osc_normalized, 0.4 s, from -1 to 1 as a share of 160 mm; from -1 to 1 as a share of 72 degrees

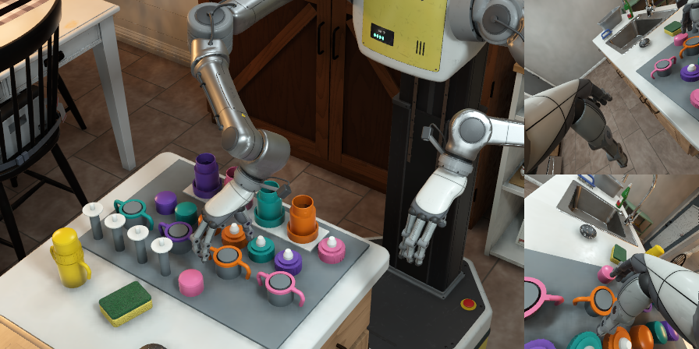R 730 -29 84, 0 0 -100, 91 -42 0, 95, tips 10 -5 134, 26 106 136, 6 106 136, -11 43 71. L 552 333 183, 0 0 -100, -100 -1 0, 104, tips 9 10 133, 25 -112 135, 7 -113 135, -11 -113 131. Base. Camera 1700 908 1366, -59 -51 -63, -63 77 -3

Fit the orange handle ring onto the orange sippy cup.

[0.001, 0.002, -0.090, 0.000, 0.000, 0.000, -0.46, 0.010, 0.060, 0.001, 0.000, -0.074, 0.001, 0.000, -0.073, 0.000, 0.000, 0.000, 0.000, 0.000, 0.000, 0.000, 0.000, 0.000, 0.000, -1.00, 0.000, 0.000, 0.000, 0.000, 0.000, 0.000, 0.000, 0.000, 0.000, 0.000, 0.000, 0.000, 0.000, 0.000, 0.000]
